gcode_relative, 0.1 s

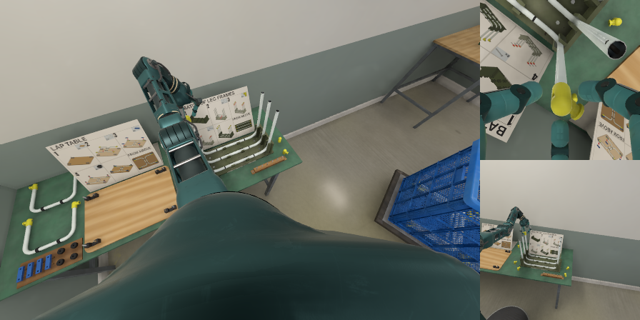R 662 116 363, 1 2 -100, -38 92 1, 41, tips 0 -28 152, 25 14 152, -26 15 152. Base. Camera 95 -13 898, 48 -10 -87, -20 -98 0

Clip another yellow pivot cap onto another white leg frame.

G91 G1 X-3.1 Y9.6 Z11.7 A-1.1 B-0.3 C1.0 S42.7
